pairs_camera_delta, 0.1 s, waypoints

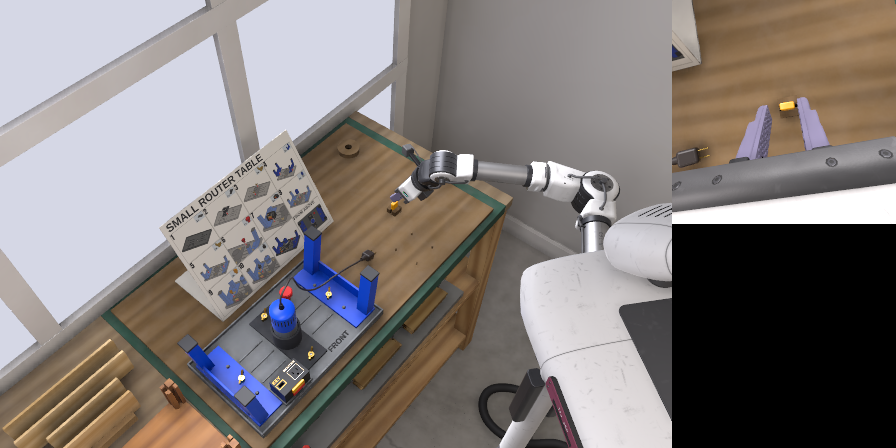R 173 -83 1713, -39 25 89, 66 -60 45, 30. Base. Camera 1392, -4 -62 -78

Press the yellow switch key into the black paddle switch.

position x=+1 y=+6 z=+9 rotation rx=+0.2 ry=+0.0 rz=+0.0 | base forward=+0 left=+0 turn_left=+0.0
